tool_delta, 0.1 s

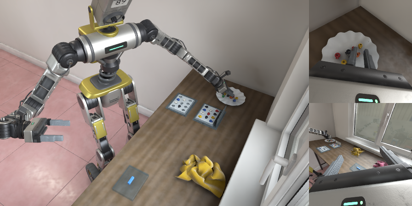R -310 726 639, 99 7 7, 9 -36 -93, 110. L 539 1030 1259, 79 62 1, 1 0 -100, 21. Base. Camera 1821, 3 67 74, 100 -4 0

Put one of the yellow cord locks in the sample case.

R500500500 L501500505500500500500 B500500500
